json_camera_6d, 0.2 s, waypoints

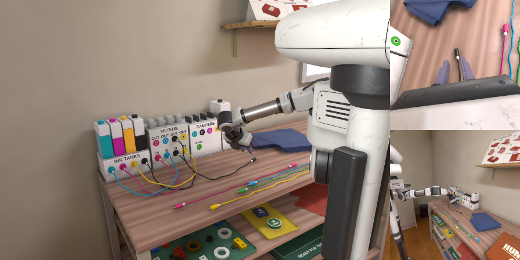R 224 85 1193, 48 52 70, 75 16 -64, 27. Base. Camera 532, -6 -95 -31
{"arm": {"position": [0.224, 0.085, 1.193], "rotation": [0.444, -0.837, 0.318, 0.755, 0.158, -0.636], "gripper": 0.027}, "base": [0.000, 0.000, 0.000]}

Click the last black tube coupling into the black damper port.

{"arm": {"position": [0.228, 0.089, 1.194], "rotation": [0.454, -0.835, 0.310, 0.743, 0.163, -0.649], "gripper": 0.027}, "base": [0.000, 0.000, 0.000]}
